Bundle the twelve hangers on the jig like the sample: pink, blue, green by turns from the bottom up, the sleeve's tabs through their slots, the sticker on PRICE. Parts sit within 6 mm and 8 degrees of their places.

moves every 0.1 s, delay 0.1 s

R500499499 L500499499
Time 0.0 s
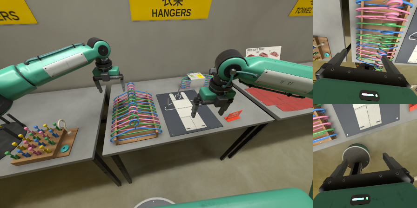C543 R555591331501600500600499510110e641547301 L442592375500600500599500510110e378550308

R500497499 L500497499
R499492499e499494502 L499492499e501494501
R499486499e499486502 L499486498e501487501
R499480498e499479501 L499480498e501480501
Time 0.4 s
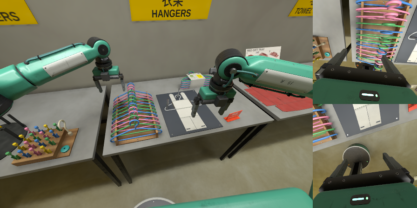C544 R554591331500600500600500510110e641549301 L442591375500600500599500510110e379551307

R500475498e499478501 L500475498e502478501
R500473499e499478502 L500472499e502478502
R500474499e499478502 L500474499e502478502
R499476499e499478502 L499476499e502478501
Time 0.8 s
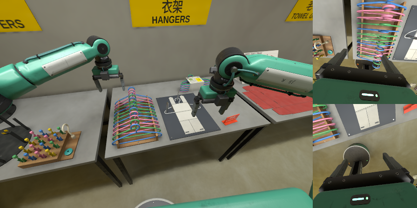C543 R555590331501600500600499510110e641548301 L442590375500600500599500510110e379551308

R499478499e499479501 L499479499e501479501
R499479499e499480501 L499479499e501482502
R500478498e499480501 L500478499e502481502
R500478498e499480501 L500478499e502479501
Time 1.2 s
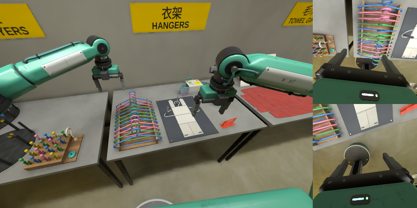C543 R555589331500600500599499510110e641548301 L442590375500600500599500510110e379551308

R500481499e499482501 L500481498e502482501
R500485499e499485502 L500484498e501486501
R499482499e499482502 L500481499e501483502
R499479499e499479502 L499480499e501479501
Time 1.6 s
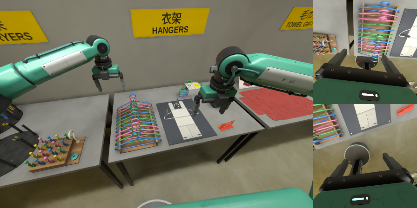C543 R555589331501600500599499510110e641548301 L442590375500600500599500510110e379551308

R499481498e499479501 L499482499e501480501
R500488498e499486501 L499488498e501487501
hold
hold
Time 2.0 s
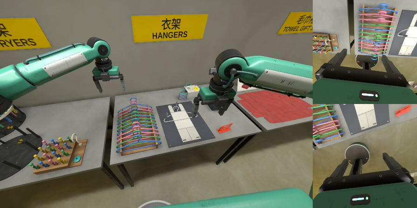C543 R555591331501600500599499510110e641548301 L442591375500600500599500510110e379551308

hold
R499498499
hold
hold
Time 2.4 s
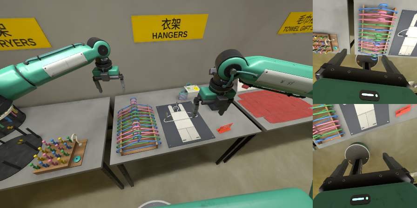C543 R555591331501600500599499510110e641547301 L442591375500600500599500510110e378550307

B502495501
L500499499 B506487502
B510478503
B514471505
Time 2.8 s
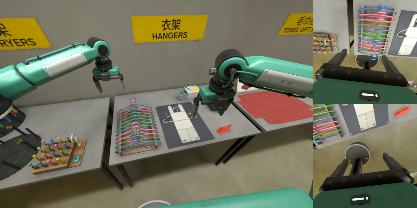C543 R555590331501600501599499510110e642547301 L443591375500600500599500510110e379550308

B517463506
B521456507
B524450508
B526446509
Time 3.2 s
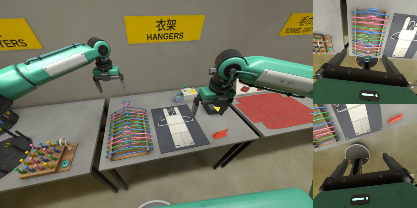C543 R555591331501600500599499510110e639547299 L443591375500600500599500510110e377550307

B527442509
B529439509
B530436510
B530435510
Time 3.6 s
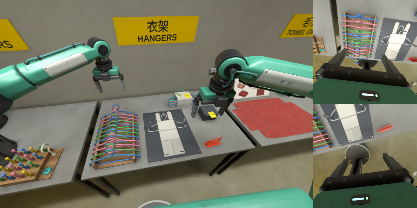C543 R555591331501600500599499510110e639547299 L442591375500600500599500510110e376550306

B530436510
B529439510
B528442509
B526445508
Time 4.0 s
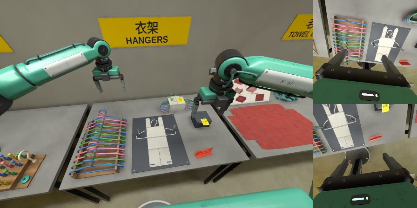C544 R554591331500600500599500510110e638547298 L442591375500600500599500510110e375550306

B523451508
B520456507
B517464506
B514471504
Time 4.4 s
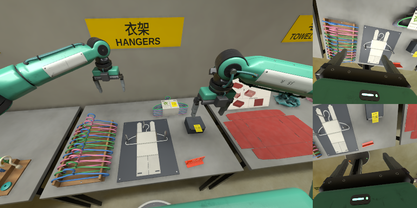C544 R554591331500600500599500510110e639547299 L442591374500600500599500510110e376550306

B510479503
B506487502
hold
hold
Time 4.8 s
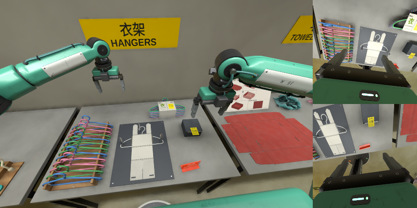C544 R554591331500600500599500510110e640547300 L442591374500600500599500510110e377550306

hold
hold
hold
hold
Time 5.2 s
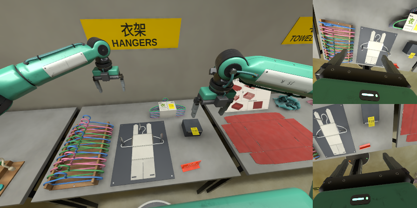C543 R555591331501600500600499510110e642547301 L443591375500600500599500510110e379550308

hold
hold
hold
hold
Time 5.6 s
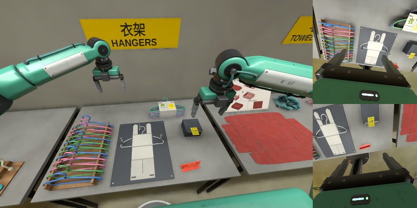C543 R555591331501600500599499510110e641547301 L442591375500600500599500510110e379550307

R488501496498502504460 L495502495501503499460
R473502493495504509460 L490505491502506498460
R453502487491507515460 L485507487503509497460
R437501482487511520460e481506522 L483509485504511497460
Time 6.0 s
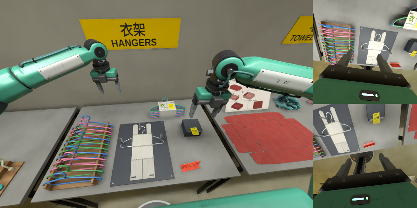C543 R547592329492600496599509506076e639548303 L440593372502600502600498504069e375551305

R427497477482514523461 L481509485504512497462
R425491475478517523500 L482509485504512497500
R426485476475519522500e476516525 L483509485504511497500
R428480478473520521500e476516523 L483509484504511496500
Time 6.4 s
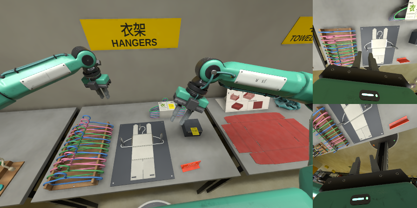C543 R517590320458587475590537478030e631552313 L433597367507599507599494487022e366555297

R432477480470521519500e473518522 L483509484504512496500
R435475484468521516500e473519522 L483508484504512497500
R438472489467522514500e473516520 L484508485504511497500
R442472494466523513500e473516517 L484509485504511497500e492507488
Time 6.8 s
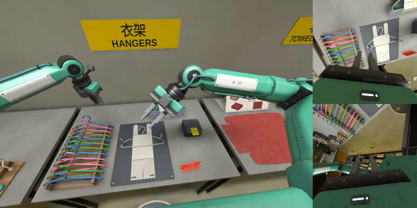C543 R488581313429559461567538436030e620559323 L425602360514598511595490469022e357559286

R446473500464523511500e473514516 L483508484504511497500e486506475
R449475505463523509500 L483508484504511496500e485504474
R452479510462523507500 L484509484504512496500e487506475
R455484514461523506500 L484509484504512497500
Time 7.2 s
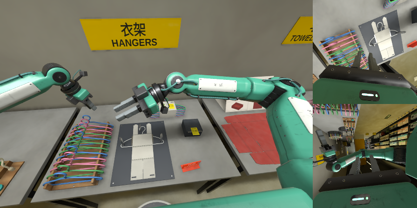C543 R465570314410527466536503407030e609562330 L418605354521597514588488454022e350561275

R459490519461523505500 L484508484504511497500
R462496522461523503500 L484509484504511497500
R466502524461523502500 L484508484504512497500
R469509526461524501500 L484508484504512497500
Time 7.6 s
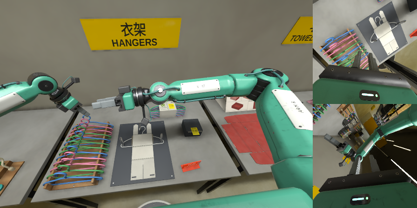C543 R447566323401507488507451413030e596556335 L411610348528595516578487438022e345564263

R474518526462525500500 L484508484504511497500
R478524525463525499500 L485508484504511497500
R483531523464526498500 L485508484504511497500
R487537520465526497500 L485508484504512497500
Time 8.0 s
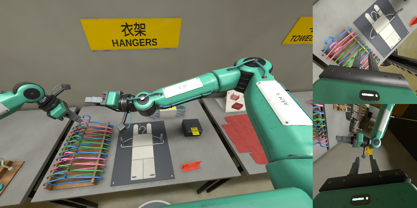C543 R436574334402509519483413454030e581548339 L404614342535592516565488425022e342565251

R492542515467527496500 L484508484504512497500
R497546511468528495500 L484509484504511497500
R502548505470528494500 L484509483504511497500
R507549500473528493500 L484508483504512497500
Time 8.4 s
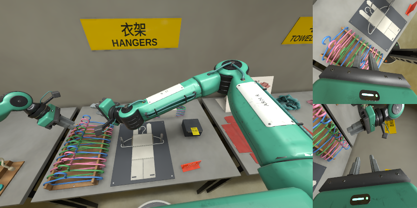C543 R433593340417530547471405510030e566551340 L397618335542589515551490415022e340565241

R513548494476529491500e465517499 L485507484504512497500
R517547489478529490500e467519498 L485508484504511497500
R522544484481529490500e467520496 L484509483504511497500
R526541480484530489500 L484510483504512497500
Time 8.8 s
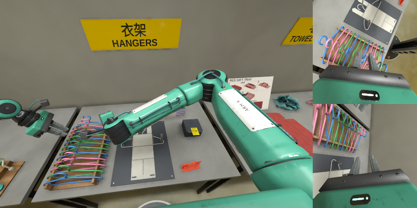C543 R438614338445558561474420554030e553560340 L390622329549586512535493407022e339564233

R529534477488529487500 L484512483504512497500
R530527475491526487500 L484515483503511497500
R526518478494521489500 L485521484503511497500
R519511484497515492500 L488525487503510498500
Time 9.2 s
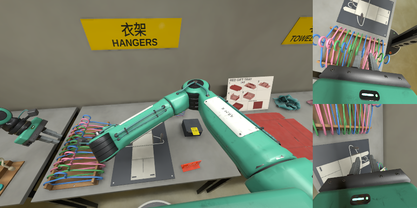C543 R450628328483575564488434574030e540569338 L382628322555583508519497402022e339563227

R511514491499508496500 L492526491502506499500
R505518497 L496522494501503499500
R502512499 L499512497501501500500
R501504499 L501503499
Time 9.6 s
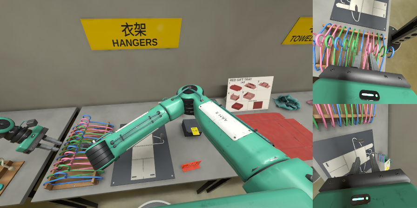C543 R454634325493577564492436576030e536574336 L379638319558582506510500401022e339564227

R501499499
hold
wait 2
L502498499
R502498499 L503498499
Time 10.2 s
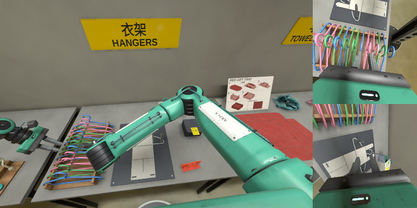C543 R454634325493577564492436576030e536575336 L379639319557582506511500401022e339564227

hold
hold
hold
L505501487
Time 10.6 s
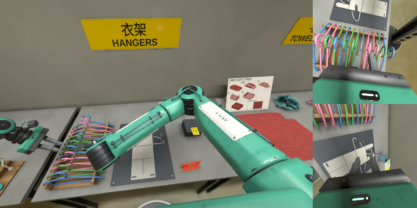C543 R454634325493577564492436576030e536575336 L379639319557582506511500401022e339564227

L510505474
L515512470500500501500
L518518474
L518520486
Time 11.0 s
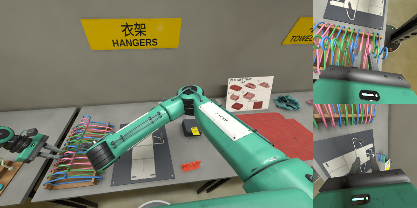C543 R454634325493576564492436576030e536575336 L384643310557582506511500401022e339561222

L514517496
L510511500
L505505500
hold
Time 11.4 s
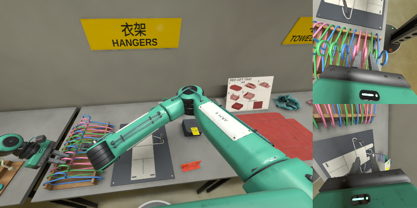C543 R454634325493577564492436576030e536574336 L389649308557582506511500401022e339562222

L501499499
L501498499501500500478
hold
hold
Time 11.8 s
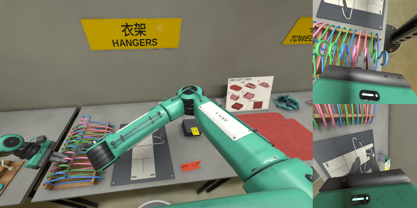C543 R454634325493577564492436576030e536575336 L389649308557582507511501401006e339563222

hold
L501497499
L501485500
L502470500
L504456499
